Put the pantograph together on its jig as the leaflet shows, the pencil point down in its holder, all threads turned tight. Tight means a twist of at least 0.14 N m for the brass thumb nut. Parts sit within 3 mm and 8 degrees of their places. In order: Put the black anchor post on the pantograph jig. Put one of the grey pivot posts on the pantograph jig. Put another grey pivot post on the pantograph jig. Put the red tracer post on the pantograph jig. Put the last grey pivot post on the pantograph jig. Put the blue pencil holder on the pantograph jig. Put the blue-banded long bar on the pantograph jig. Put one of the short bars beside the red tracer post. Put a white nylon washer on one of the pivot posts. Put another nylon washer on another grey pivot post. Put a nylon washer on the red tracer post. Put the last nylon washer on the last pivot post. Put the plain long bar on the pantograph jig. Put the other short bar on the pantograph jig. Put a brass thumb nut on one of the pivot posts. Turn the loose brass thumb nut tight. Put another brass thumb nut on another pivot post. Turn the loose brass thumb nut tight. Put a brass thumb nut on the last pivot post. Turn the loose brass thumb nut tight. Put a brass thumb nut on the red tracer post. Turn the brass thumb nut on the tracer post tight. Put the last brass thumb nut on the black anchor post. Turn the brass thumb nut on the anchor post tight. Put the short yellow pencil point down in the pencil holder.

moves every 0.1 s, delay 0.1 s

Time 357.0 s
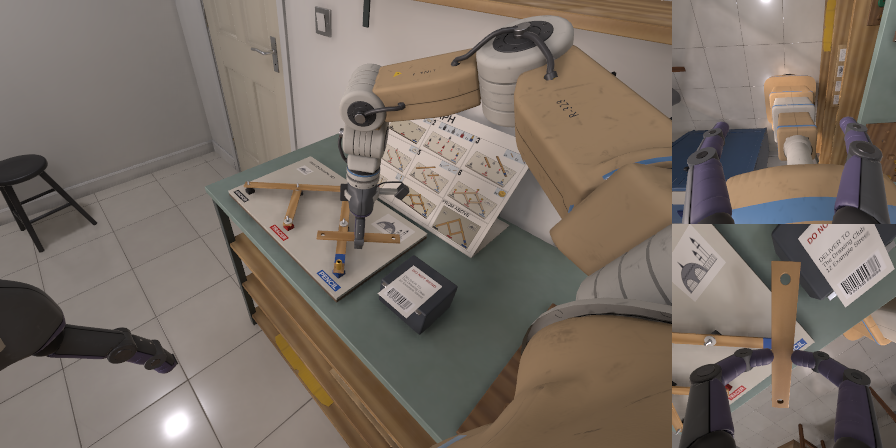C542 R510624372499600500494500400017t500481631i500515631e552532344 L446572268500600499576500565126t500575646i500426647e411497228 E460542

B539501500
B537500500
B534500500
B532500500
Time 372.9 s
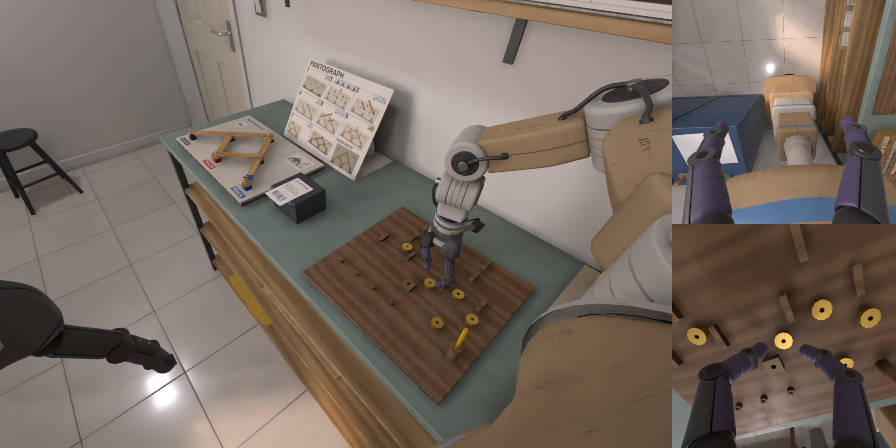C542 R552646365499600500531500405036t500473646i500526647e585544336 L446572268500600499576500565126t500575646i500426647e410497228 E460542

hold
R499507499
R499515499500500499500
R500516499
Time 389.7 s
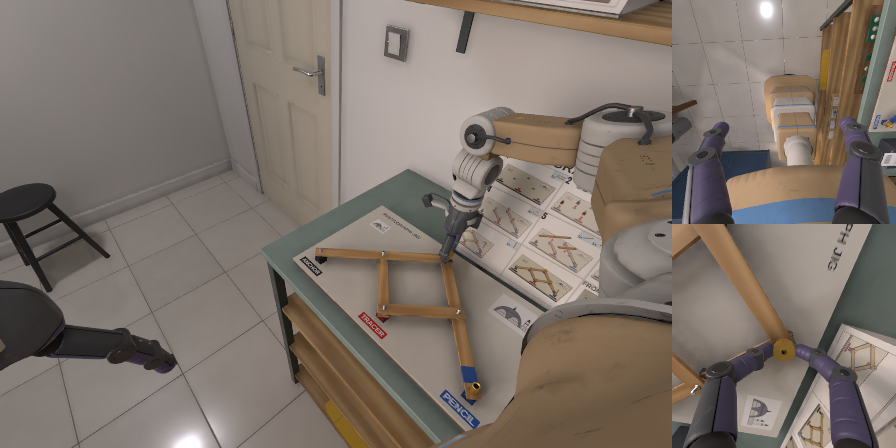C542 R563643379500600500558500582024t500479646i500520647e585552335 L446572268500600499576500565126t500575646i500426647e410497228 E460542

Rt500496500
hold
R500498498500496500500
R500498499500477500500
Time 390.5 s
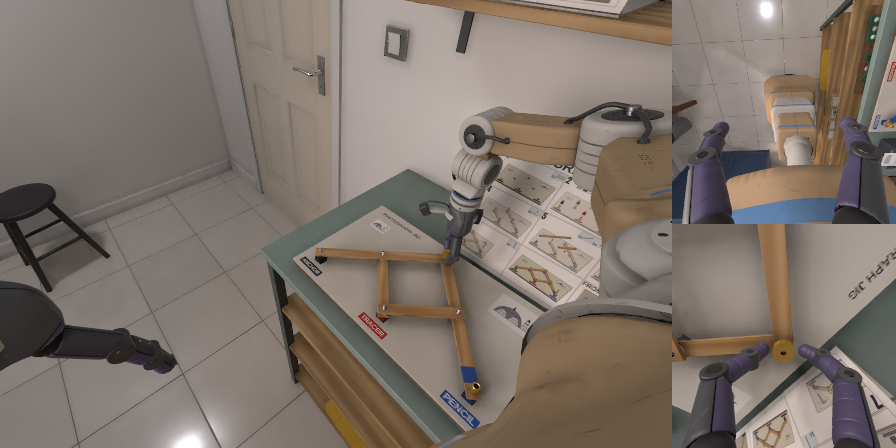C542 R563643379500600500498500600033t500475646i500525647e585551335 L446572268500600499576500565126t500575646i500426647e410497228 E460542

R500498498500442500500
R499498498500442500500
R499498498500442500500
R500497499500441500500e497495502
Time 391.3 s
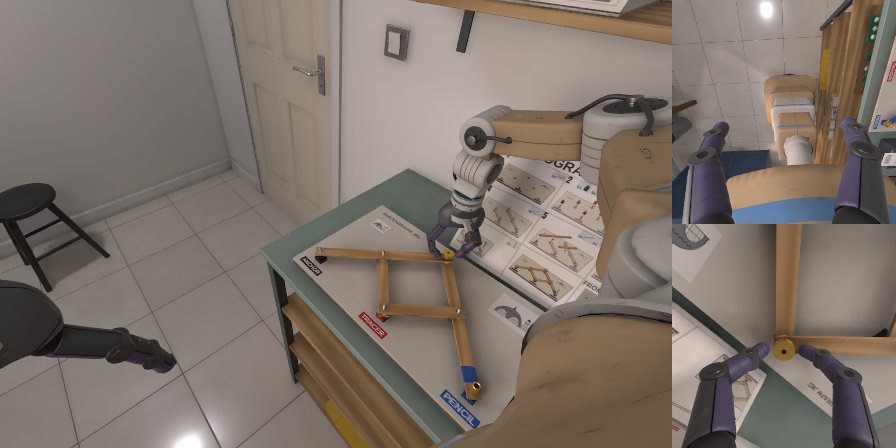C542 R563643379500600500401500486033t500475646i500525647e585548336 L446572268500600499576500565126t500575646i500426647e410497228 E460542

R499498498500443499500
R499498498500441499500
R500498498500442500500
R500498498500442500500e497495501
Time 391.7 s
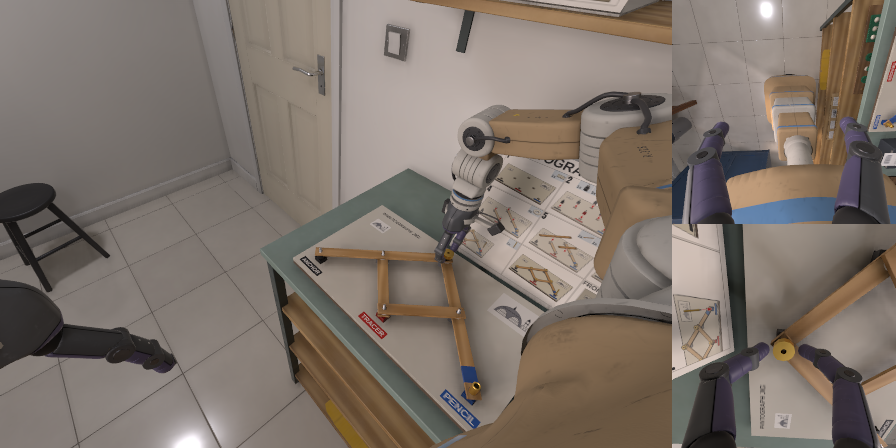C542 R563642379500600500444500417033t500475646i500525647e585547336 L446572268500600499576500565126t500575646i500426647e410497228 E460542

R500498498501443500500
R500497498500442500500
R501498498500441500500
R500498499500441500500
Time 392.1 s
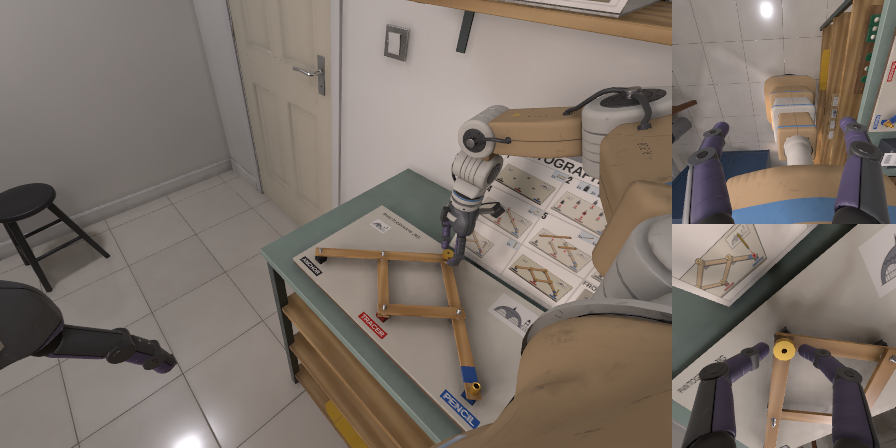C542 R563642379500600500524500403033t500475646i500525647e585546336 L446572268500600499576500565126t500575646i500426647e410497228 E460542

R500498498500443500500
R500497499500441500500
R500498498500441500500
R500498499501441500500e497494502
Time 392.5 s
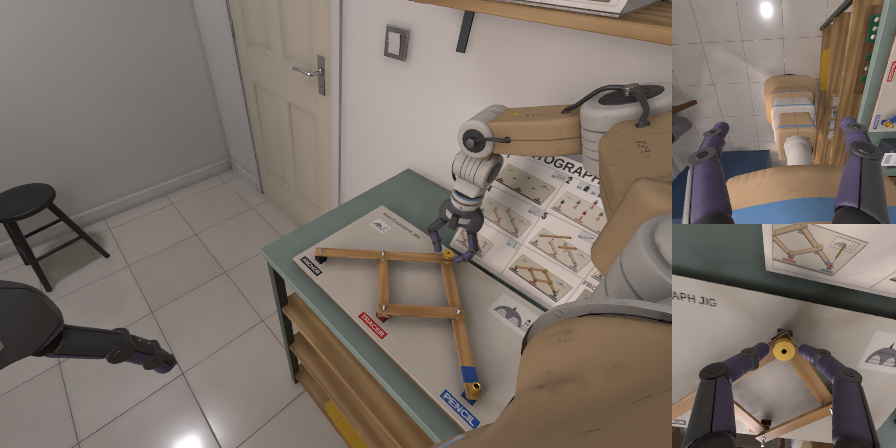C542 R563642379500600500588500453033t500475646i500525647e584545337 L446572268500600499576500565126t500575646i500426647e410497228 E460542

R500498498501445500500t500504500i500495500
R500497498500465500500
R500498498500486500500t500504500i500495500
Rt500504500i500495500
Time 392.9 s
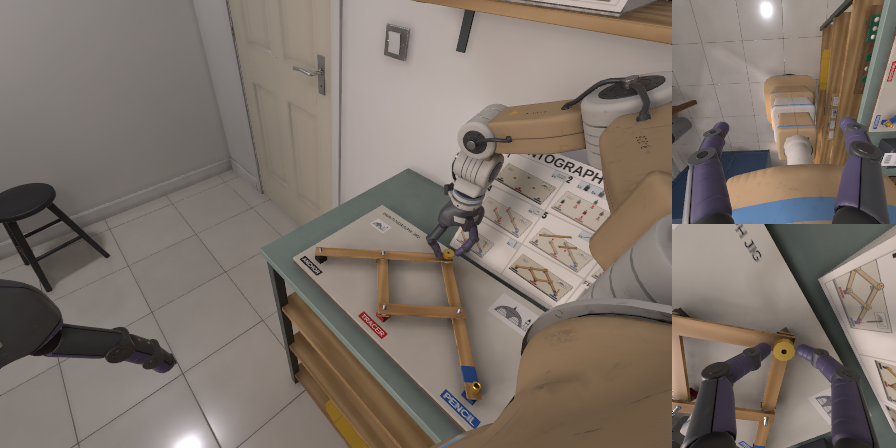C542 R563642379500600500599500513026t500478646i500521647e584543337 L446572268500600499576500565126t500575646i500426647e410497228 E460542

Rt500502500i500499500
Rt500503499i500494498
Rt500506498i500490496
hold
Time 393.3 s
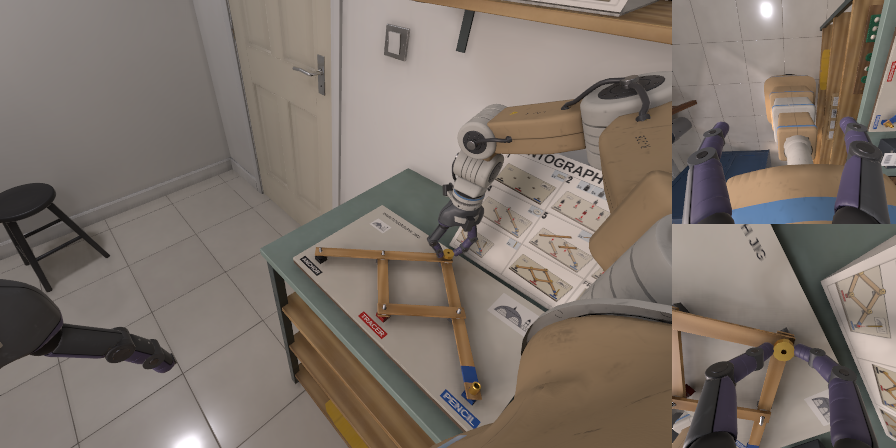C542 R563642379500600500599500514020t500481645i500518646e584543337 L446572268500600499576500565126t500575646i500426647e410497228 E460542

R500498498500504500500i500491497
R500498498500523500500
R500498498500545500500
R500498498500556500500
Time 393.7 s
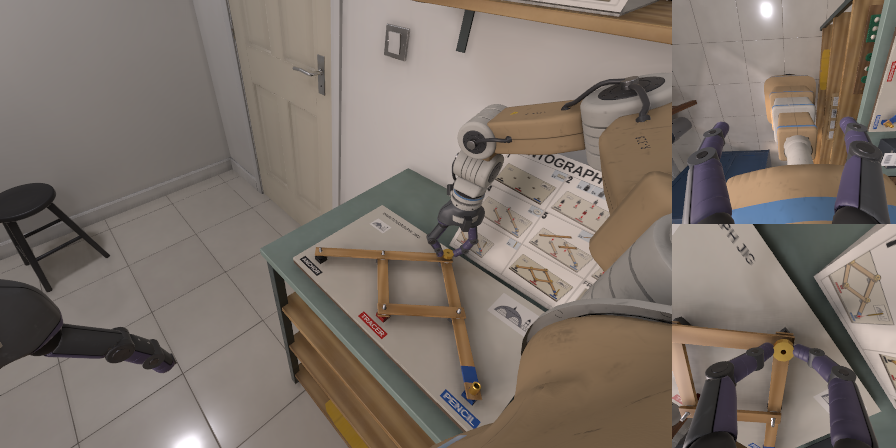C542 R563642379500600500598500482019t500481645i500517646e584544337 L446572268500600499576500565126t500575646i500426647e410497228 E460542

R500498498500559500500
R500498498500557500500
R500498498500557500500
R500498498500558500500
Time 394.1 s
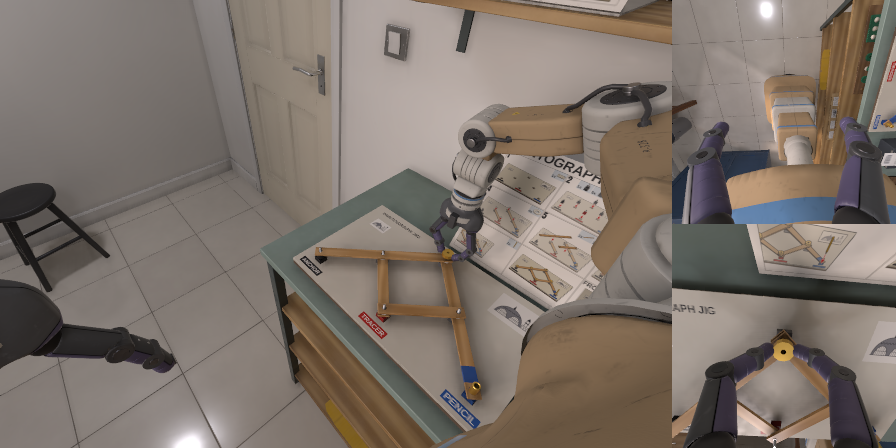C542 R563642379500600500552500414019t500481645i500517646e585545336 L446572268500600499576500565126t500575646i500426647e410497228 E460542

R500498498500558500500
R499498498500558500500
R499498499500557500500e496502502
R499498499500558500500
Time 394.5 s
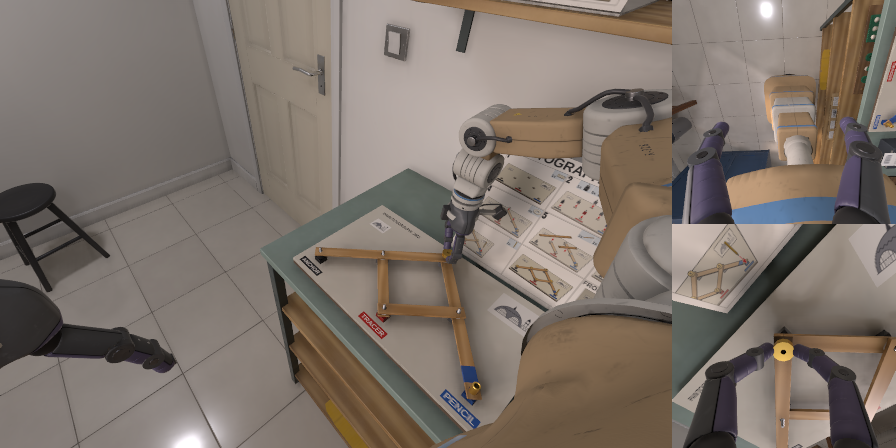C542 R563642379500600500471500404019t500481645i500517646e585547336 L446572268500600499576500565126t500575646i500426647e410497228 E460542

R499498499500558500500
R500498498500558500500
R500498498500558500500
R500498498500559500500
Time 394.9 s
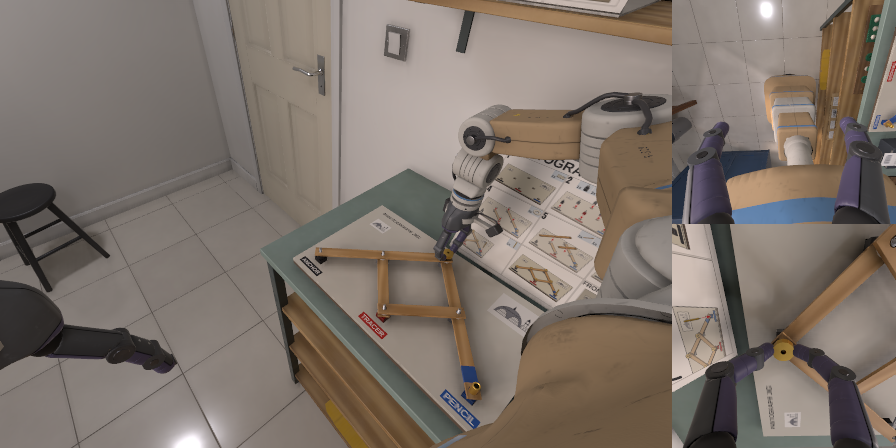C542 R563642379500600500409500458019t500481645i500517646e585548336 L446572268500600499576500565126t500575646i500426647e410497228 E460542

R500498498500557500500
R500498498500557500500e497500502
R500498498500558500500
R499498499501558500500
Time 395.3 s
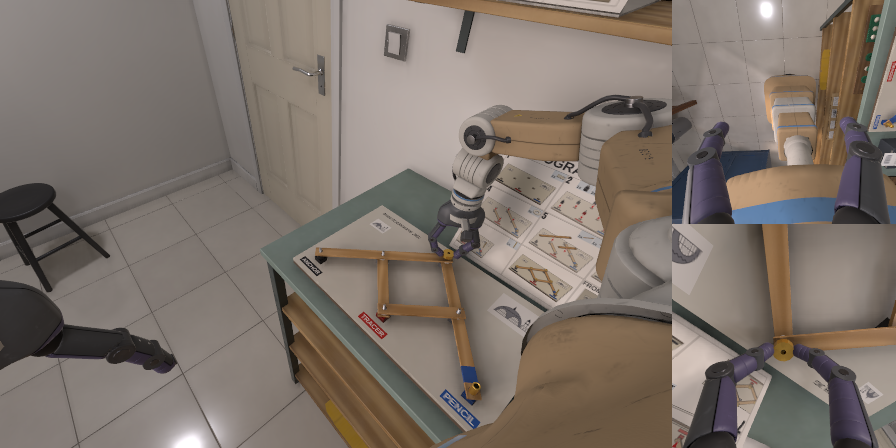C542 R563642379500600500408500539019t500481645i500517646e585549336 L446572268500600499576500565126t500575646i500426647e410497228 E460542

R500498498501558500500
R500498498500559500500
R500498499500559500500
R500498499500558500500
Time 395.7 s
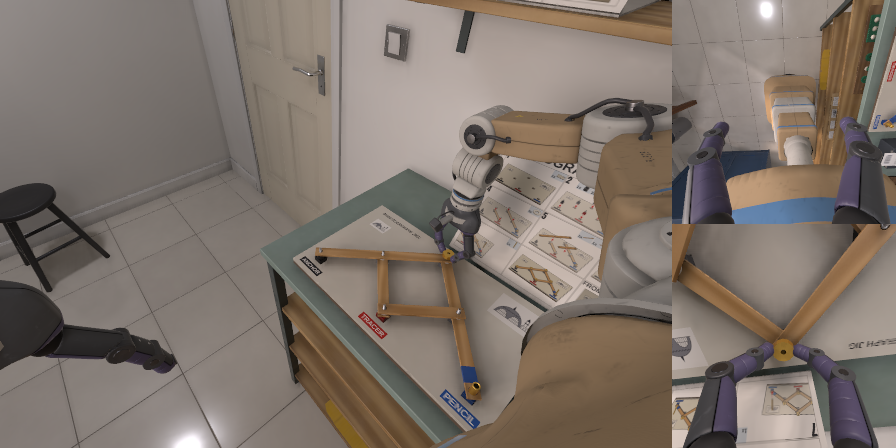C542 R563643379500600500469500595019t500481645i500517646e585550336 L446572268500600499576500565126t500575646i500426647e410497228 E460542

R500498498501558500500
R500498498501557500500
R500498498500554500500
R500498498500534501500
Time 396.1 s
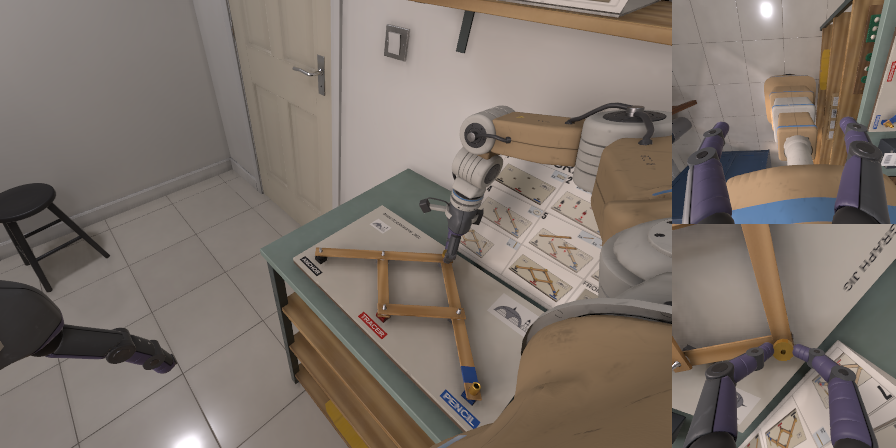C542 R563643379500600500547500588019t500481645i500517646e585552335 L446572268500600499576500565126t500575646i500426647e410497228 E460542

R500498498500514500500
hold
hold
Ri500494499
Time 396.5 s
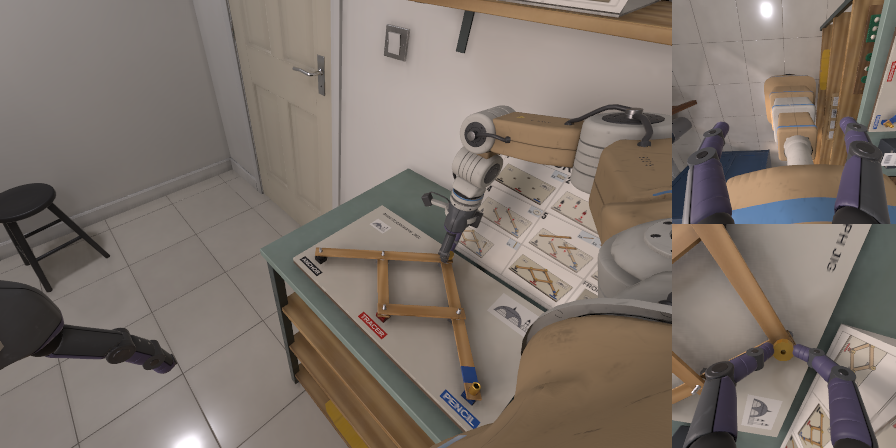C542 R563643379500600500558500581019t500481645i500517646e585552335 L446572268500600499576500565126t500575646i500426647e410497228 E460542

Rt500502500i500498500
Rt500499500i500501500
Rt500496500i500503499
Rt500495500i500504500
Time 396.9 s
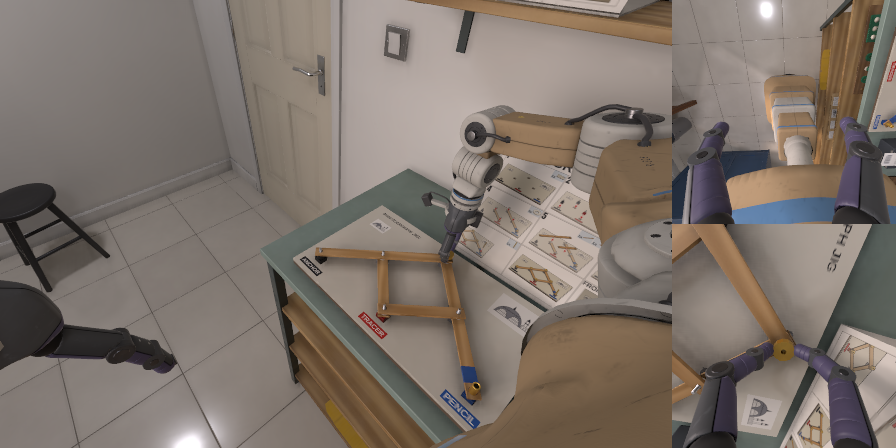C542 R563643379500600500558500582023t500479646i500519646e585552335 L446572268500600499576500565126t500575646i500426647e410497228 E460542

Ri500503500
Ri500503500
Ri500503500
R500498498501496500500
R500498498501476500500e500496500
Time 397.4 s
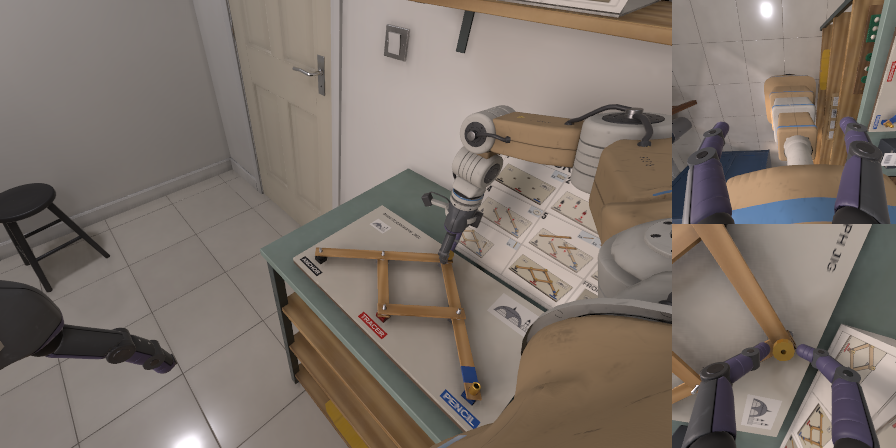C542 R563643379500600500557500582031t500475646i500523646e585552335 L446572268500600499576500565126t500575646i500426647e410497228 E460542

R500498498500453500500
R499498498500442500500
R500499498500440500500
R500498498500439500500
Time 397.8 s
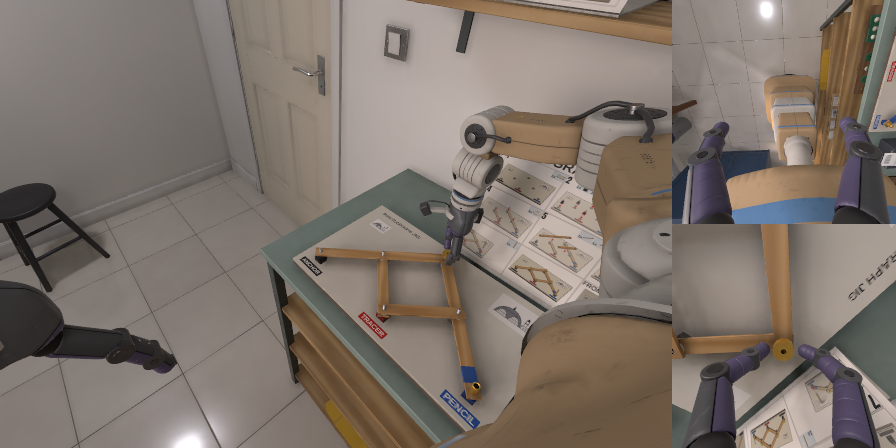C542 R563643379500600500495500600032t500475646i500524646e586551335 L446572268500600499576500565126t500575646i500426647e410497228 E460542

R500498498500440500500
R499498498500439500500
R499498498500438500500
R499498498500439500500e496495503
